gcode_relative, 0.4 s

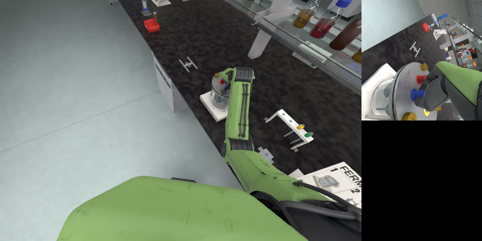R 672 -180 1038, 23 -37 -90, 87 49 2, 6, tips 15 33 124, 16 62 125, 6 45 62, -10 42 56. Base. Camera 115 8 1589, 48 6 -87, 13 -99 0

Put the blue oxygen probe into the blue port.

G91 G1 X-0.1 Y0.4 Z-1.8 A0.0 B0.0 C0.0 S0.0
M100 (thumb) -1.3 -15.3 4.5
M100 (index) -2.1 14.6 5.4
